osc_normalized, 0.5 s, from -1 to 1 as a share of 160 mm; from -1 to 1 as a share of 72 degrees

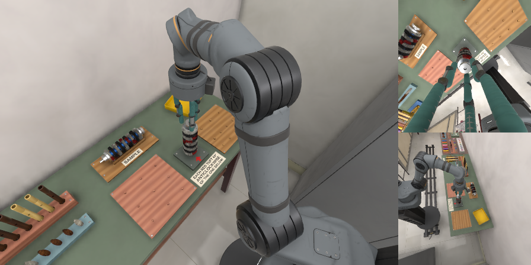R 549 -81 207, 0 -1 -100, -6 -100 1, 39. Base. Camera 252 240 726, 37 -47 -80, -77 -64 2

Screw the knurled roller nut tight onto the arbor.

[0.003, -0.001, 0.000, -0.003, 0.001, 0.769, 0.39, 0.000, 0.000, 0.000]
